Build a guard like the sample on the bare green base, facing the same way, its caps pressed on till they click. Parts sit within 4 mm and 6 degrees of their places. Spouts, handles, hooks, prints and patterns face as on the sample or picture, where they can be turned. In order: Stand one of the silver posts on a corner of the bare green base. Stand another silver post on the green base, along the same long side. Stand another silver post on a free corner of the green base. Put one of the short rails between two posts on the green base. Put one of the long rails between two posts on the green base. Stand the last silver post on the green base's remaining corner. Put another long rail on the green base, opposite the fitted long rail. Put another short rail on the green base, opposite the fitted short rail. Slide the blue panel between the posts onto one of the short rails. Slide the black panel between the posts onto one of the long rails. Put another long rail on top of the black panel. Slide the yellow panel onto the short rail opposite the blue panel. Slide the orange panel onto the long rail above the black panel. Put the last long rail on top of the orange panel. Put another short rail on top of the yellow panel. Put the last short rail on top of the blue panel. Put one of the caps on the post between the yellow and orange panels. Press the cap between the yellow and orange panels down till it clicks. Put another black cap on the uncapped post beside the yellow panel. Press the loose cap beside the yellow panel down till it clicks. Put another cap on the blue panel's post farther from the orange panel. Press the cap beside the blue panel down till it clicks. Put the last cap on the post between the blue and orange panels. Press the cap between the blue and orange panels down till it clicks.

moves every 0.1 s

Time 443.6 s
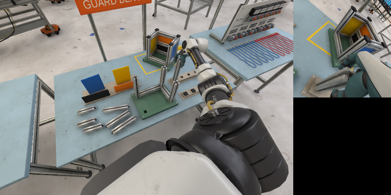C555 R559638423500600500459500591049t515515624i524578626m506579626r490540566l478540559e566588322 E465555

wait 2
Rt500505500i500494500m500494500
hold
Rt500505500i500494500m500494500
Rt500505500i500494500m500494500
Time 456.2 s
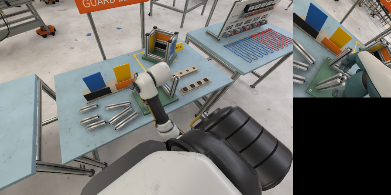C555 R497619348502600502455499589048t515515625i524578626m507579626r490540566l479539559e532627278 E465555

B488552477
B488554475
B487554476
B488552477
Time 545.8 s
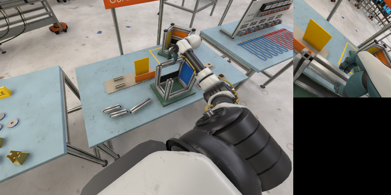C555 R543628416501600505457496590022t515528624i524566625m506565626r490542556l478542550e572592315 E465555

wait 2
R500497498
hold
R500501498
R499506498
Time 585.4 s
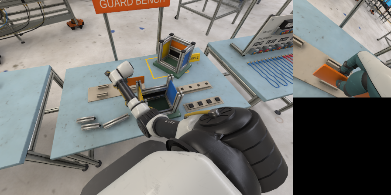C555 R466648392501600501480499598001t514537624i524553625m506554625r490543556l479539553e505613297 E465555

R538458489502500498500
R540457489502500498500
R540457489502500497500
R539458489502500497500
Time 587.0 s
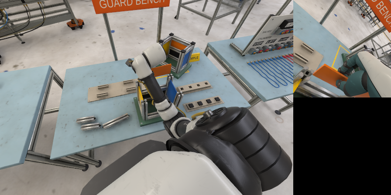C555 R503612374509599509481493598001t514537624i524553625m506554625r490543556l479539553e532620296 E465555

hold
hold
hold
R500502499
R500505498501499500500
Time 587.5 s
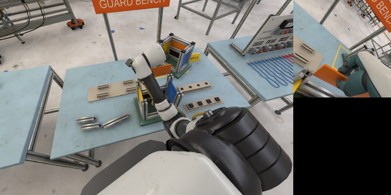C555 R503612374509599509481493598001t514537624i524553625m506554625r490543556l479539553e532620296 E465555

R499507498
R499506498
R498505499
R497504499500500501500
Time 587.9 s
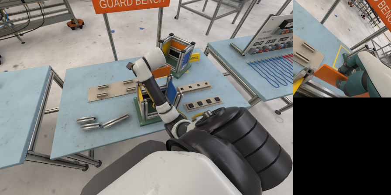C555 R503615374509599510480492598001t514537624i524553625m506554625r490543556l479539553e533621294 E465555

R498503499
R500502499499500502500
R501502499
R501502499500501502500
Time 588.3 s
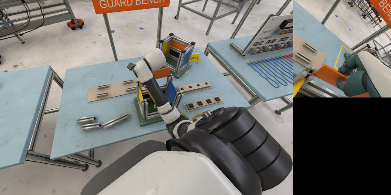C555 R503617374507599509480493598001t514537624i524553625m506554625r490543556l479539553e536621293 E465555

R501503499500500502500
R501503499500500503500
R501504499
R501504499499500502500
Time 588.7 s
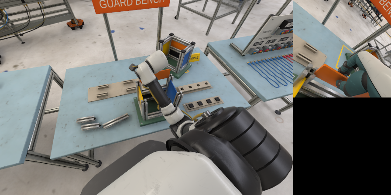C555 R504619374503600508481492598001t514537624i524553625m506554625r490543556l479539553e540621292 E465555

hold
R500499499
R499499499
hold
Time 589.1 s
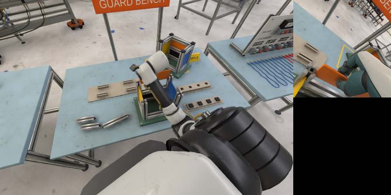C555 R504620374502600508480493598001t514537624i524553625m506554625r490543556l479539553e541621293 E465555

hold
hold
R499502499
R499507499
R500516499
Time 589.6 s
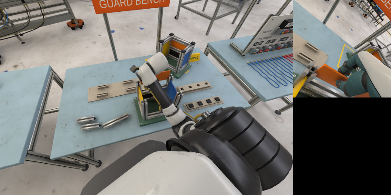C555 R504622374502600508480493598001t514537624i524553625m506554625r490543556l479539553e542621292 E465555

R500522499
R499525498
R499524498501500500500
R499521499
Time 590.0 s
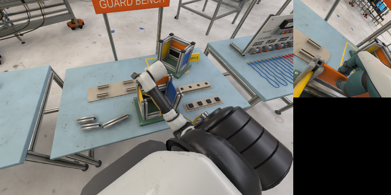C555 R504633374502600508480493598001t514537624i524553625m506554625r490543556l479539553e543623286 E465555

R500516499
R499511499
R499509499
R499507499
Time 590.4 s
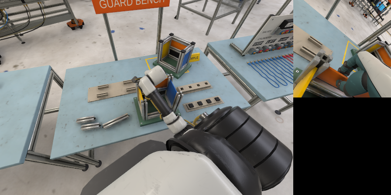C555 R504638374502600508480493598001t514537624i524553625m506554625r490543556l479539553e543624283 E465555

R499506499
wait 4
Rt501509497i499495498m500496498l500499501
Rt499500500i500499500m500499500l500500501
Rt500498500i500502500m500502500l500501500
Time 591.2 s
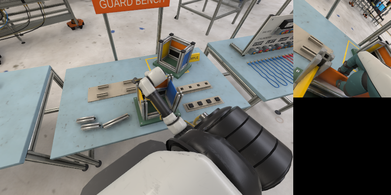C555 R504639374502600508480492598002t514537624i524553626m506555625r490543556l479539554e544624282 E465555

Rt500496500i500504500m500504500l500501500
Rt501491500i500513500m500510500r500499502l500500501
Ri500512500m500509500r500498506l501499504
Rt501496500i500507500m500506500r500499504
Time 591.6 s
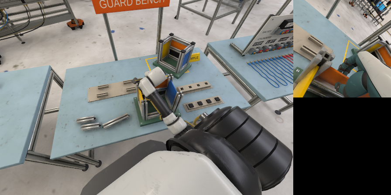C555 R504640374502600508480492598016t515530624i524561626m506562625r490543557l478539554e543624282 E465555

Rr500497504l501500503
Rr500498504l500500502
Rr500499504
Rr500500502l500500502
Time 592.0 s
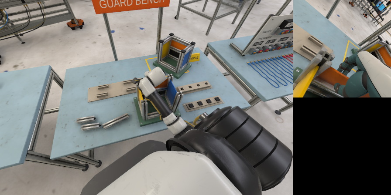C555 R504639374502600508480492598022t515528624i524565626m506565625r490540564l479539558e543624282 E465555

Rr500500502
Rr500500501
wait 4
R499499500
hold
hold
hold
R499493499
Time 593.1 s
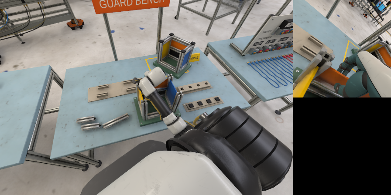C555 R504640374502600508480492598022t515528624i524565626m506565625r490540566l479539560e543624282 E465555

R499486499
R499477499
R499469499
R499463499
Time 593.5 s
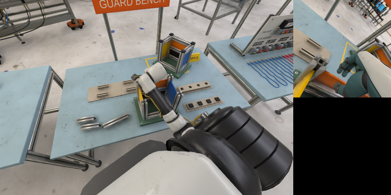C555 R504633374502600508480492598022t515528624i524565626m506565625r490540566l479539560e543623286 E465555

R499463499
R499470500
R499480499
R499489499
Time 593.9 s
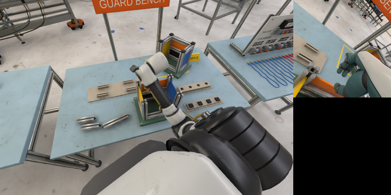C555 R504620374502600508480492598022t515528624i524565626m506565625r490540566l479539560e541621292 E465555

hold
hold
hold
B500502500
B499508500
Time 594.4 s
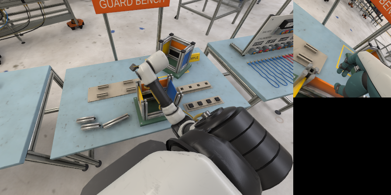C555 R503619374502600508480492598022t515528624i524565626m506565625r490540566l479539560e541621293 E465555

B497518500
B496529500
B495538500
B494546500
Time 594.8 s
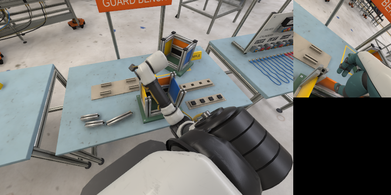C555 R502619373502600508480493598022t515528624i524565626m506565625r490540566l479539560e538621291 E465555

R498498498 B493552500
B493556499
B493560499
B492562500
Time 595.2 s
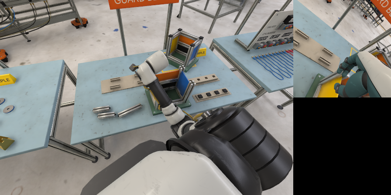C555 R503619374502600508480492598022t515528624i524565626m506565625r490540566l479539560e541621293 E465555

B492563500
B492561500
B492558500
B493553500
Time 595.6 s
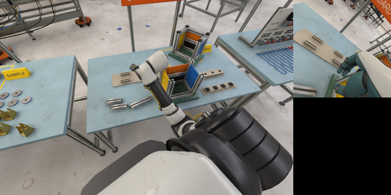C555 R504619374502600508480492598022t515528624i524565626m506565625r490540566l479539560e542621293 E465555

B494547500
B495540500
B495532500
B497523499
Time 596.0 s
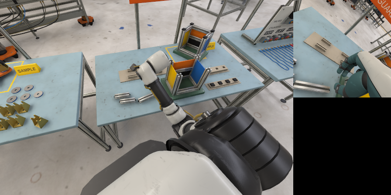C555 R504619375502600508480492598022t515528624i524565626m506565625r490540566l479539560e543621294 E465555

B498513500
hold
hold
hold
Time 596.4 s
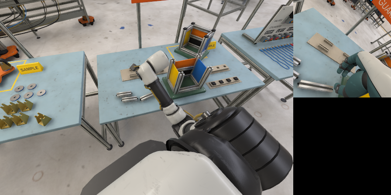C555 R504619375502600508480492598022t515528624i524565626m506565625r490540566l479539560e542621293 E465555

hold
hold
hold
hold
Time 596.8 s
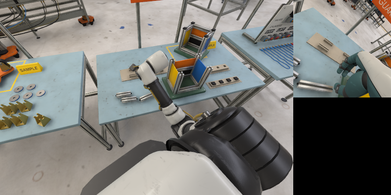C555 R503619374502600508480492598022t515528624i524565626m506565625r490540566l479539560e541621293 E465555

hold
hold
R500503500500499500500t500495500i500505500m500505500
R500509501499498500500t500489500i500511500m500511500
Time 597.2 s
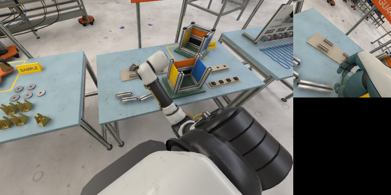C555 R504620374502600508480492598024t515527624i524566626m506566625r490540566l479539560e542621293 E465555

R500520503499496500500
R501530506499494500500
R502541508498492500500
R503548509497491501500
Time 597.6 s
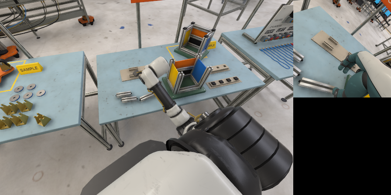C555 R504632377502600506472495596043t515518624i524576626m506576625r490540566l479539560e548621290 E465555

R503552510497491501500
R503553510498491501500
R503553510498491500500
R503551509498491500500
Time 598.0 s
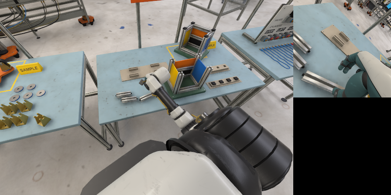C555 R506654381500600502460499592044t515517624i524576626m506576625r490540566l479539560e551621288 E465555

R501545507498493500500
R500537504499496501500
R500525502
R500515499501499500500
